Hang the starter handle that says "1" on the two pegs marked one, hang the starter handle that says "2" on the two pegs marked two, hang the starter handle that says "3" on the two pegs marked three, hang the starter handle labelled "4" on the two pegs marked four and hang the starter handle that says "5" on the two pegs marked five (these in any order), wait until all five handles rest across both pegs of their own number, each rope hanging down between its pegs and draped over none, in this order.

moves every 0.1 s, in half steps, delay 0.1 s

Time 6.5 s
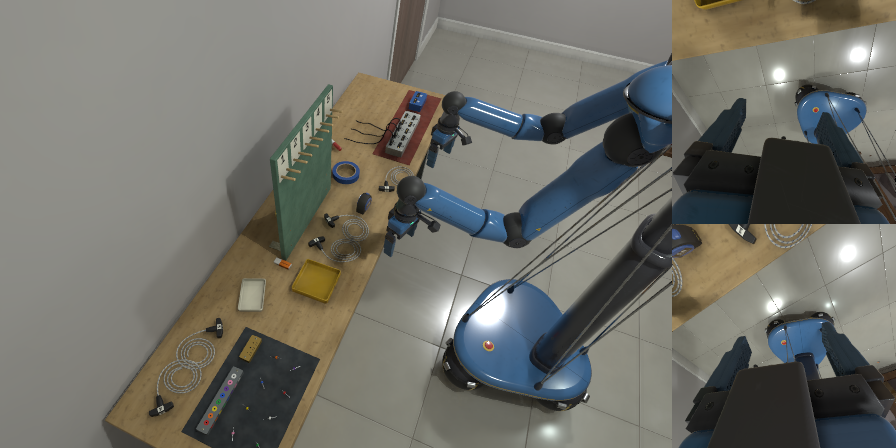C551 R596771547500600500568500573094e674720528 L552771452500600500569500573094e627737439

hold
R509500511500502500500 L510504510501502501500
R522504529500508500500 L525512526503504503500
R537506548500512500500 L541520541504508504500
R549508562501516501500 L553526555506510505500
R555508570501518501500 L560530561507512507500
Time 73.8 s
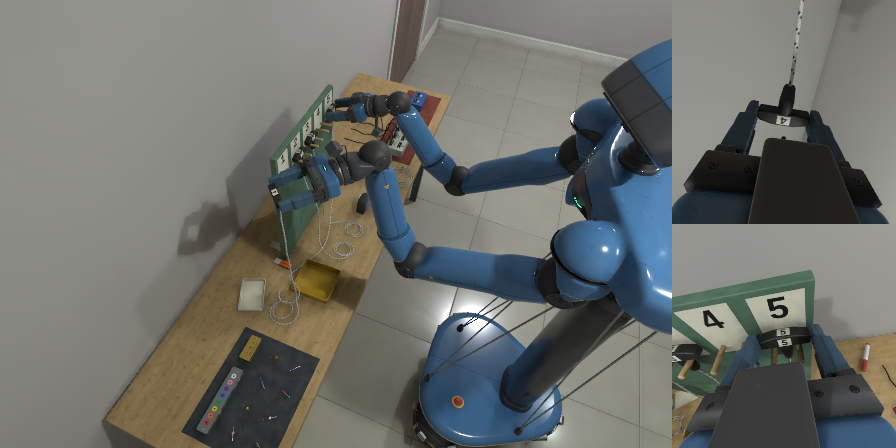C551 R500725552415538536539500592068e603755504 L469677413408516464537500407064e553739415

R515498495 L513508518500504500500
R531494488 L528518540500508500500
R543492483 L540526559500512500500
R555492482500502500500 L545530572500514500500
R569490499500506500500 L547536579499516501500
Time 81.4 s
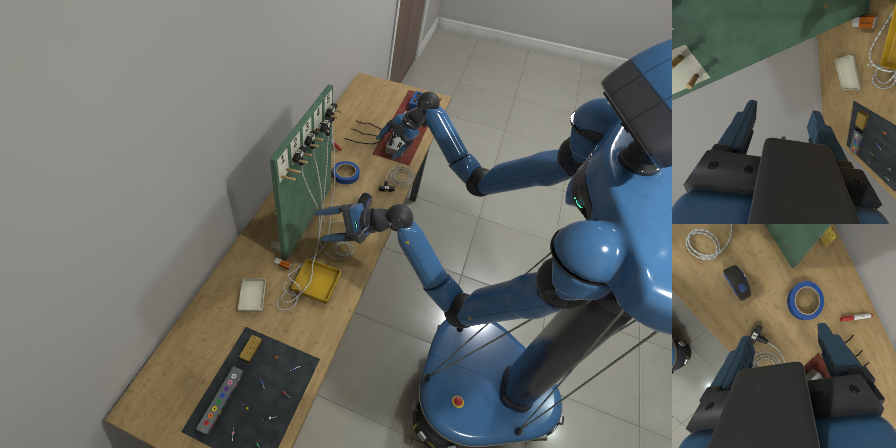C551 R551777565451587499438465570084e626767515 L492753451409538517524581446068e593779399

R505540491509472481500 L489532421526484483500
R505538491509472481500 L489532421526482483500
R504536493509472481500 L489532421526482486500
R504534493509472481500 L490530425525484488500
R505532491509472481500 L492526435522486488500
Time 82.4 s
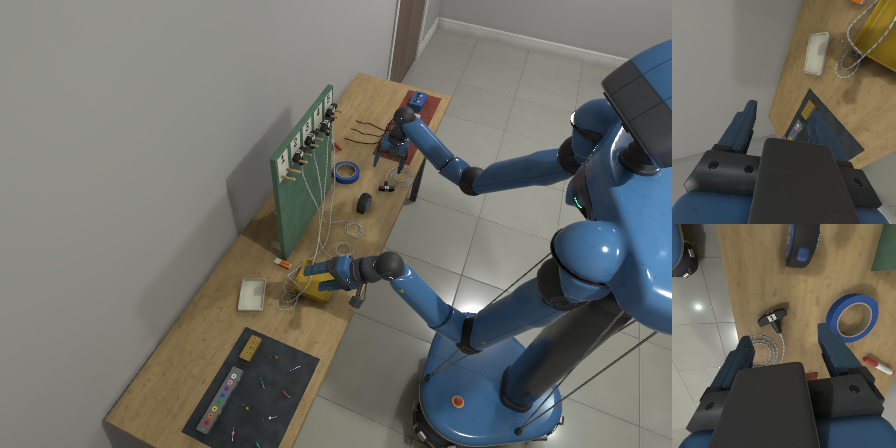C551 R554799560489599497402490517084e618764512 L488767417415551514550586490068e597784384

R505546494505478486500
R504546496504484490500
R504528498503492494500
hold
hold
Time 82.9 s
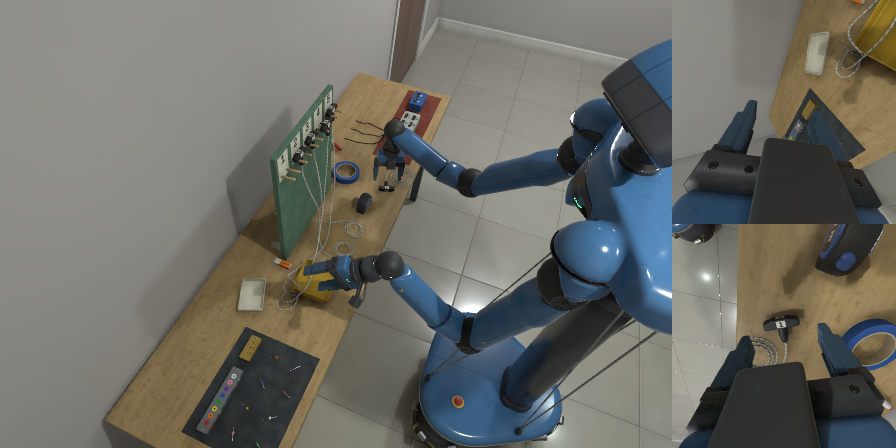C551 R556809560500600500400500501084e617764510 L487767417415551514550586490068e597784384

R505524507
R510550512
R509554511
R505548507500500503500
R503538503
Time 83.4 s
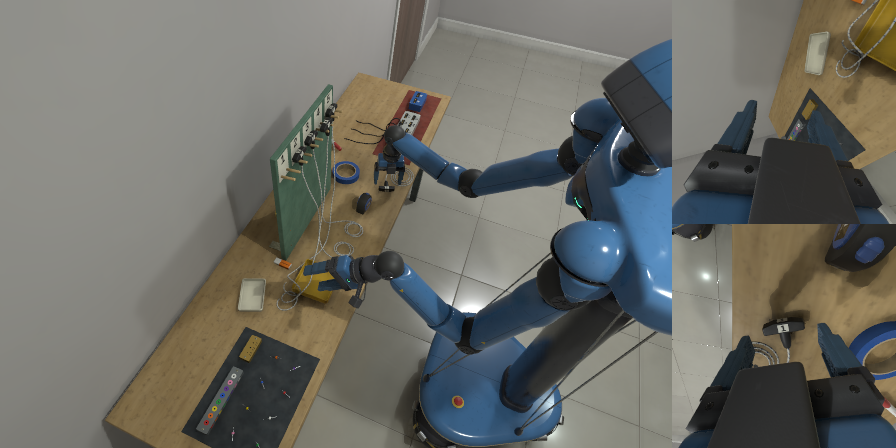C551 R557819562500600500400500501084e619765511 L488767417415551514550586490068e597784384

R503530500 L501500499
R500524500
R500520500
R500510500
hold
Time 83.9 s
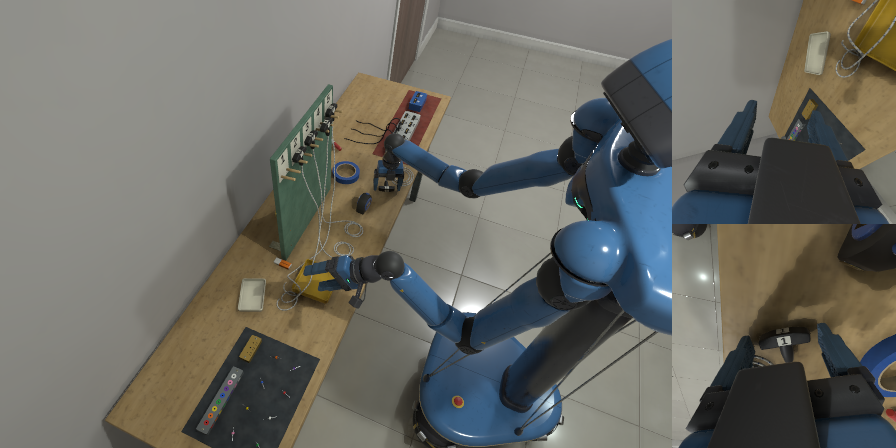C551 R557827562499600500400499501084e619765511 L488767417415551514550586490068e597784384

R500500500500500500460
R500500500500500500460
R500500500500500500460
hold
R500500500500500500460
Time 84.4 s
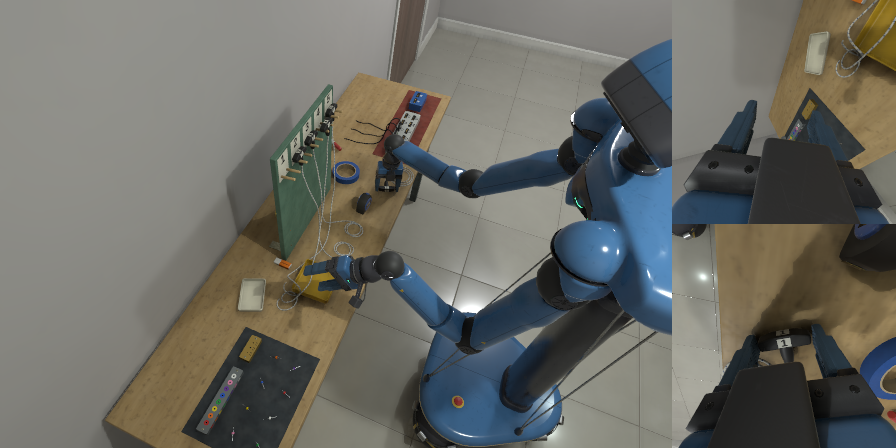C551 R557827562499600500400499501065e619765511 L488767417415551514550586490068e597784384

R500498500500500500490
R500498500500500500490
R500498500500500500490
R501500499
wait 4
R500480500
R499460501
R494444500500502503500
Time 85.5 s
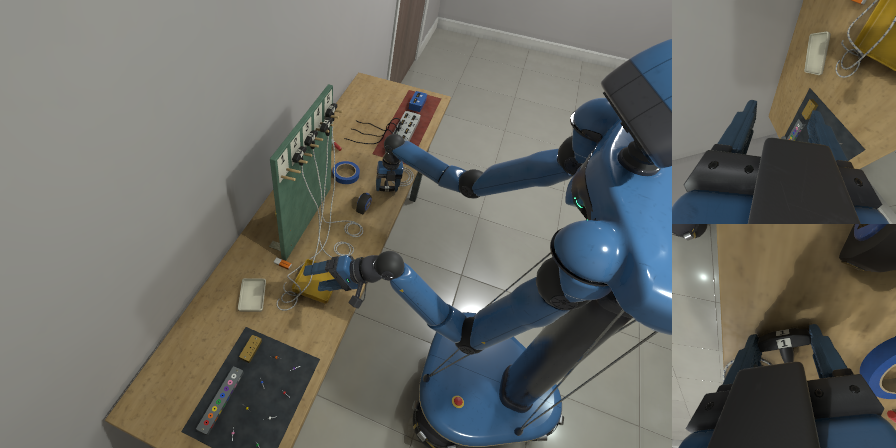C551 R557824562499600500400499501064e619765511 L488767417415551514550586490068e597784384

R490430496497506506500
R484416491495512512500
R477406487494518519500
R472408483491520522500
R471412478490522523500
